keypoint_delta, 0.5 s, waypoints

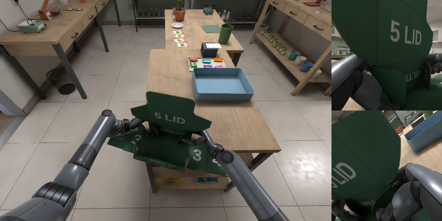R 91 602 384, -94 26 23, 24 0 97, 37, tips 17 21 123, 26 74 124, 6 76 125, -15 72 121. L -43 626 436, 80 57 -15, -52 55 -66, 54, tips 18 -12 120, 27 -83 125, 6 -83 125, -16 -83 121. Base. Head 0 49. Camera 1438, 0 75 66, 100 0 0

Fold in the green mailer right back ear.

R494502506502501512496501489t501507499i500494499m500494499r500494500 L500513498495508498506493511t483512498i500500500m500500500r500500500 B500500500
